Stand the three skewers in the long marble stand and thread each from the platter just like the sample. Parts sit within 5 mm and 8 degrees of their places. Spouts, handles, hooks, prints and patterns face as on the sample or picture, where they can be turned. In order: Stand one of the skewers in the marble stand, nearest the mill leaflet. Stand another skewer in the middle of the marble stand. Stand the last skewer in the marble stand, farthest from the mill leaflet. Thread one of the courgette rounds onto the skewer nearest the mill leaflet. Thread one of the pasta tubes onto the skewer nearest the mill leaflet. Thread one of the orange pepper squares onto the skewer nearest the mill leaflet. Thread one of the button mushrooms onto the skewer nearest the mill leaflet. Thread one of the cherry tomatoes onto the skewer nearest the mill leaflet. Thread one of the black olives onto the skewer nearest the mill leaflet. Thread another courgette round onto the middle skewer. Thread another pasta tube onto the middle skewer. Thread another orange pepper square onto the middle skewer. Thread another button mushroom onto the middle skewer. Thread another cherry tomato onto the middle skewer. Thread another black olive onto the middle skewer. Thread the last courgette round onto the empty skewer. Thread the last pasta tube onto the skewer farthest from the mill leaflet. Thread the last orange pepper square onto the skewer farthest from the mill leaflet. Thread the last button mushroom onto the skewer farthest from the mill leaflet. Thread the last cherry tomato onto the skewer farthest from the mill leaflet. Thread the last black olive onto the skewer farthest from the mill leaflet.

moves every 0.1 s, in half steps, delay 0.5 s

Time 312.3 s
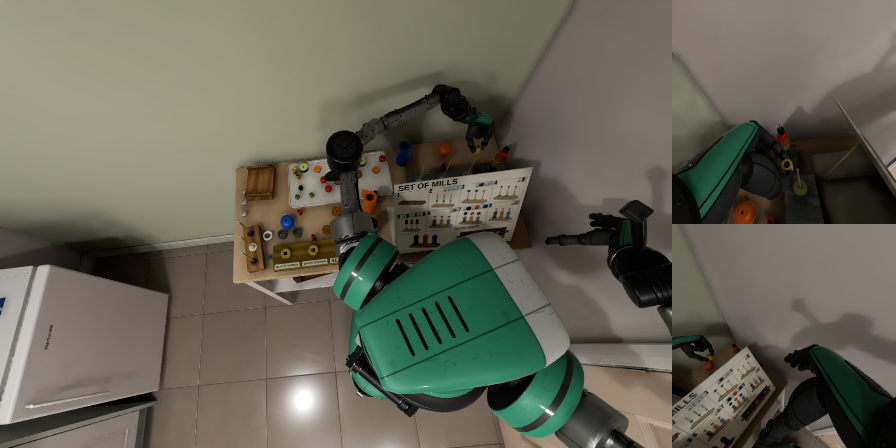C569 R608659302467584544589513543096t515488623i521606624m504606625r487607622l472604602e621632189 L592713393515589457406500466005t516469624i516441625m506456568r490458560l478460555e489672365

L500520498498500500500
L500524500
L500528500
L500536500
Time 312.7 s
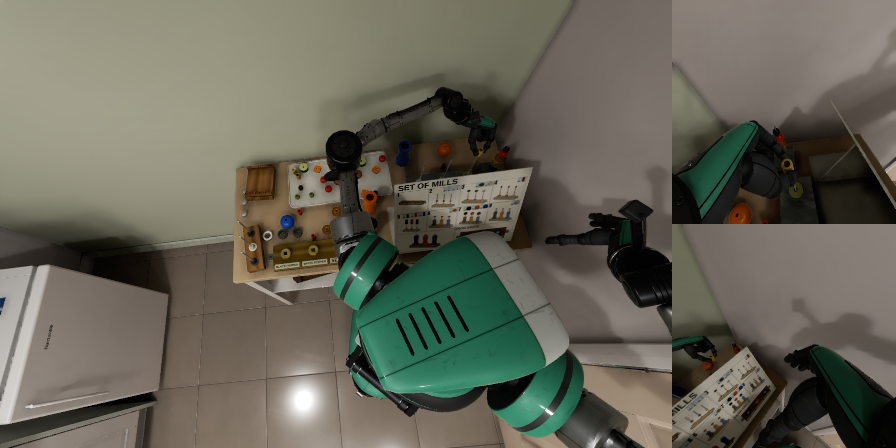C569 R608659302467584544589513543096t515488623i521606624m504606625r487607622l472604602e621632189 L594714390515589458406500466005t516469624i516441625m507456566r490458559l479459554e489672365

L498560500
L498580500e504526504
L498592500e508526504
L500588500e506532502
